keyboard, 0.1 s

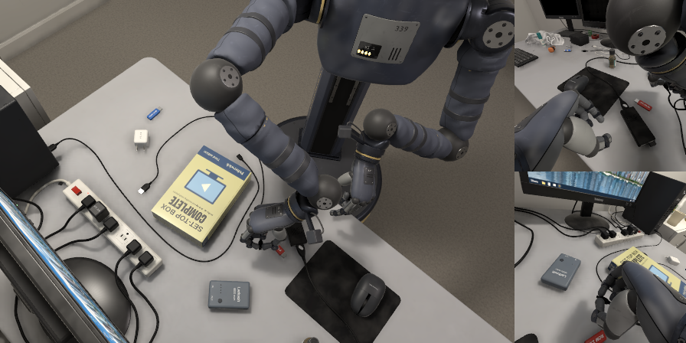R 73 969 322, -9 94 -32, -99 -6 9, 0, tips 18 36 106, 19 55 108, 6 44 64, -10 41 58, -21 41 52. L 249 949 429, -50 86 -13, -24 0 97, 11, tips 15 -28 124, 15 -65 126, 6 -43 74, -10 -40 66, -22 -39 59. Base. Camera 1028, 6 88 48, 100 -7 0

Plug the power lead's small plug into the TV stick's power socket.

R> d4 r4 s2 q4
